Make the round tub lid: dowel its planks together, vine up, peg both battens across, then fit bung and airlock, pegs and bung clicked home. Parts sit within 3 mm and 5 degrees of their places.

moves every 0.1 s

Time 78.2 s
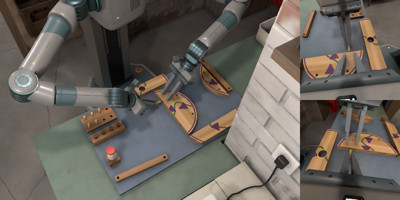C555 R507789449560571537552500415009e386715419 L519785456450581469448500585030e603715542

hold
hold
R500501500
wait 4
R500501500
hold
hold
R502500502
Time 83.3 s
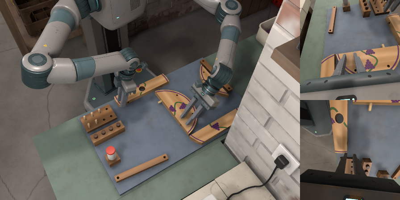C555 R466779443477597489541500409024e409689414 L539785423450581469448500585030e590720526

R449499488487504531500
R455499489489503528503
R463500491491503523500e532502500
R469500492492502520500
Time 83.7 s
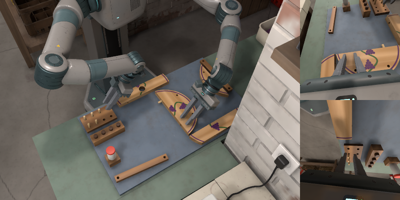C555 R450779439447582479537500407027e420689413 L539785423450581469448500585030e590720526

R476500494494502515500
R481500495495501512500
hold
R494500498499500504500
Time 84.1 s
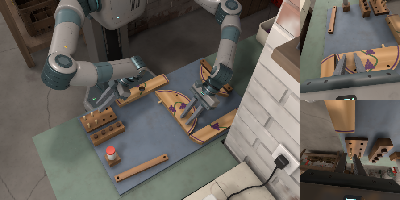C555 R443779438435572475536500407027e426690413 L539785423450581469448500585030e590720526

hold
hold
hold
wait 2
R499509498
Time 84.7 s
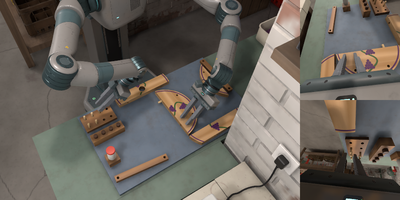C555 R443779438434571475536500407027e426690413 L539785423450581469448500585030e590720526

R499517498
R499519498
R500516498
R500510499
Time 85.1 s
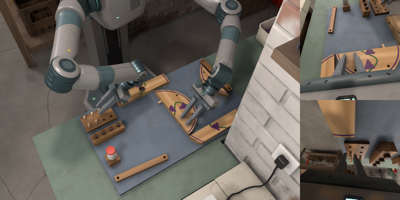C555 R442784437434571475536500407027e427694413 L539785423450581469448500585030e590720526

R500505499500500500474
hold
hold
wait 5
R500499499
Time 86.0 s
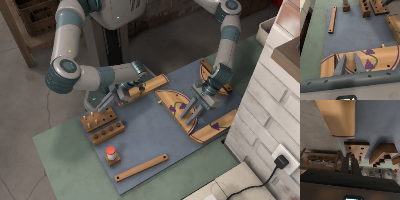C555 R443785438434571475536500407009e427694413 L539785423450581469448500585030e590720526

R500487499
R500472499
R503459498501499498500
R508455497502499496500e483466504
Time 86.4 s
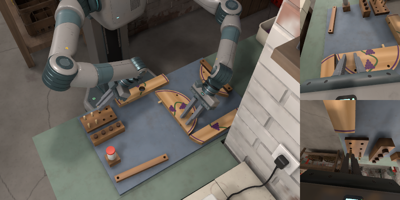C555 R443778437435571474536500407009e425690413 L539785423450581469448500585030e590720526

R523466493505499489500e478471504
R539482489508498481500e475480504
R557499484512497472500e467494502
R570509480514496466500e465504501
